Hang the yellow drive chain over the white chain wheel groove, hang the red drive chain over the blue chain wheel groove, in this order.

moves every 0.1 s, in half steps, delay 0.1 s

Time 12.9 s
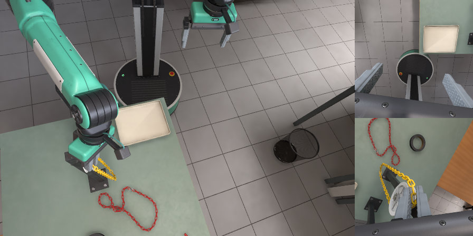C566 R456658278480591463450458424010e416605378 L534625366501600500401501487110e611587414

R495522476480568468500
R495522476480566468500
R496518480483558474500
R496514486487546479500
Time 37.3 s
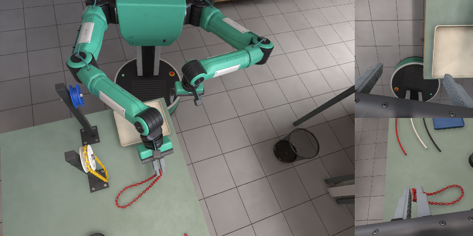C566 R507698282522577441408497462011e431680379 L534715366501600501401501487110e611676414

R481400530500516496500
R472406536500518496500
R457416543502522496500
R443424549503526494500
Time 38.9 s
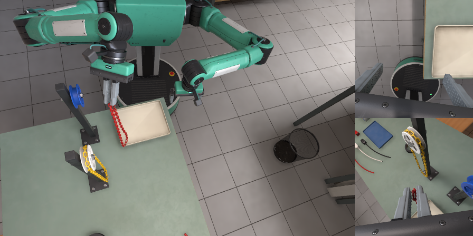C566 R463653327488577437406510531011e396652395 L534715366501600501401501487110e611676414

R477494527502510500500e482482518
hold
R500500500500500500500
hold
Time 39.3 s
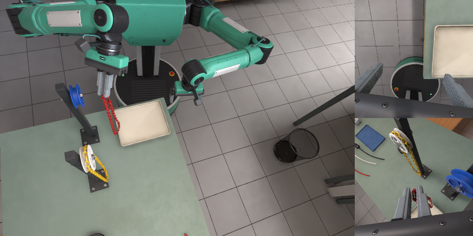C566 R460652331485578439408511537011e391648400 L534715366501600500401501487110e611676414

hold
hold
hold
hold
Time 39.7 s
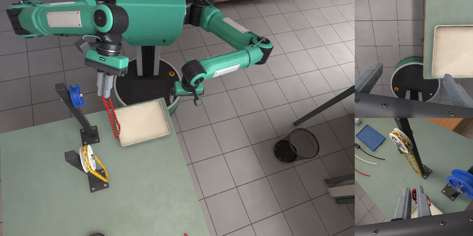C566 R460652331485578439408511536011e391648400 L534715366501600501401501487110e611676414

hold
hold
R500498504
hold
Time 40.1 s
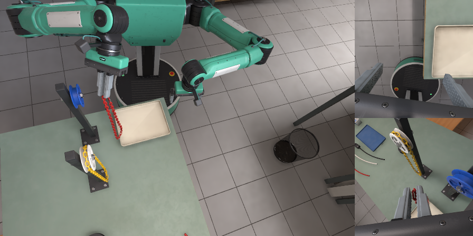C566 R460652331485578439408511536011e391648400 L534715366501600501401501487110e611676414

hold
hold
hold
hold
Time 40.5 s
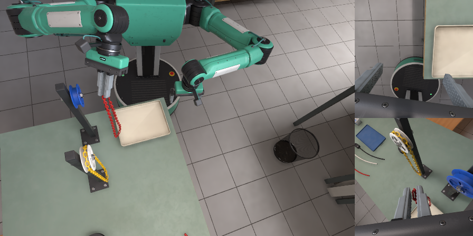C566 R460652331485578439408511536011e391648399 L534715366501600501401501487110e611676414

hold
hold
hold
hold
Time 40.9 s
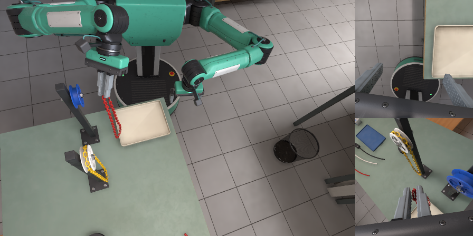C566 R460652331485578439408511536011e391648399 L534715366501600501401501487110e611676414

hold
hold
hold
hold
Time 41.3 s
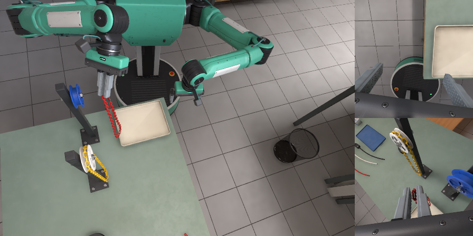C566 R460652331485578439408511536011e391648399 L534715366501600501401501487110e611676414

hold
hold
hold
hold
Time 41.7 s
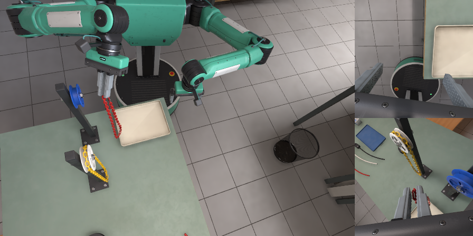C566 R460652331485578439408511536011e391648399 L534715366501600501401501487110e611676414

R483498496498516486500e491492511
R468496488498532470500e480492517
R454494483497544458500
R449494482497548456500
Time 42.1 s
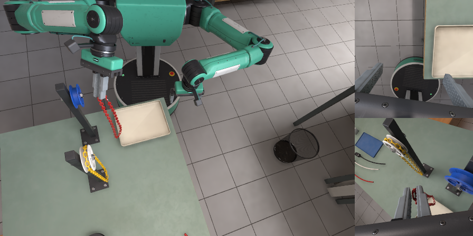C566 R455652329487579440417524550011e389647402 L534715366501600501401501487110e611677414

R449496482497542460500
R450498486498532470500
R455500493498518482500
R462500503499508494500
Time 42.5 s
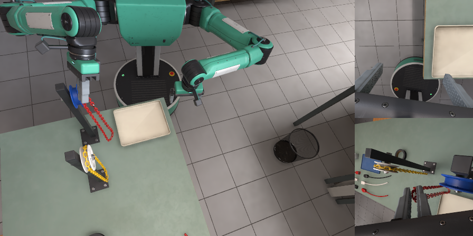C566 R444652325491581442443544569011e382650403 L534715366501600501401501487110e611676414

R472500515
R481502524
R488502532500500500500
R492504535
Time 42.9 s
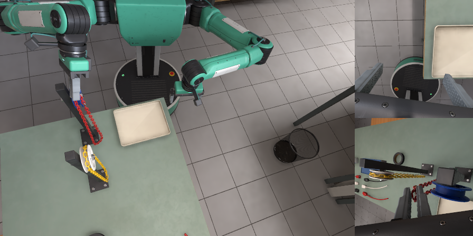C566 R439653329491581442445544570011e377652405 L534715366501600501401501487110e611676414

R498504536
R500506536500498502500
R499506540500496504500
R493508543501492506500
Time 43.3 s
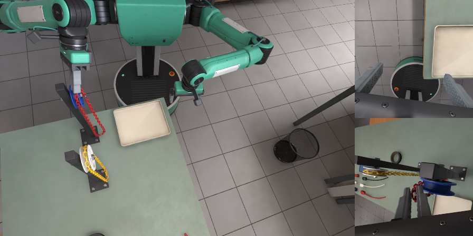C566 R438654336491581441443544570011e373653408 L534715366501600501401501487110e611676414

R487508542504480514500e476504517
R485510540505468522500e474504519
R480512539506456532500
R480514535507446539500
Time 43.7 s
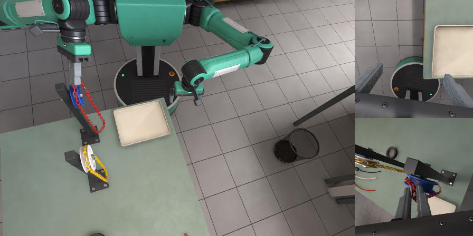C566 R435656344491581442427535559011e367654412 L534715366501600501401501487110e611676414

R481518528507440545500
R483520524505440546500
R485522522505440544500
R485522522507440543500
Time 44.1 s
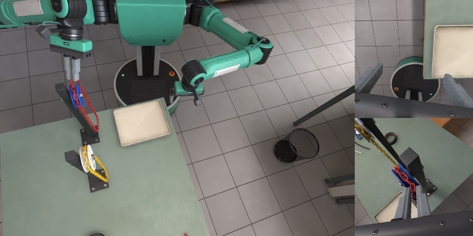C566 R431661350491581442403505522011e362657415 L534715366501600501401501487110e611676414

R488522520507446539500
R490518515506456532500e485508512
R495510511502474520500
hold
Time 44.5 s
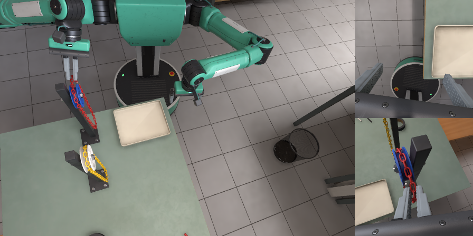C566 R429665353491581442403479485011e358660418 L534715366501600501401501487110e611676414

hold
hold
hold
hold
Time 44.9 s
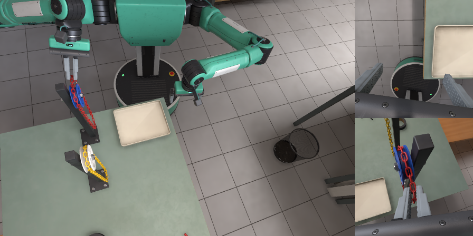C566 R429665353491581442404477484011e357660418 L534715366501600501401501487110e611676414

R504498502
hold
hold
hold
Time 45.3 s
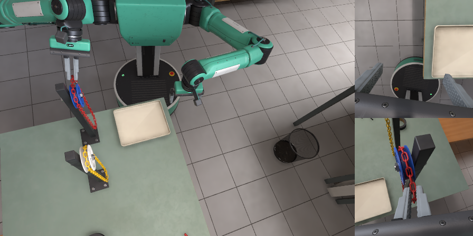C566 R429665353491581442404477484011e357660418 L534715366501600501401501487110e611676414

hold
hold
hold
hold
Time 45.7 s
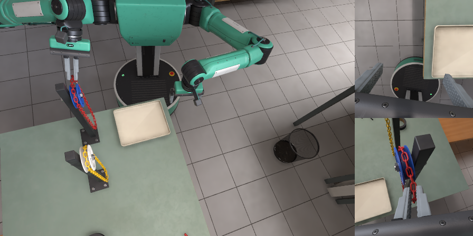C566 R429665353491581442404478484011e357660418 L534715366501600501401501487110e611676414

hold
hold
hold
hold
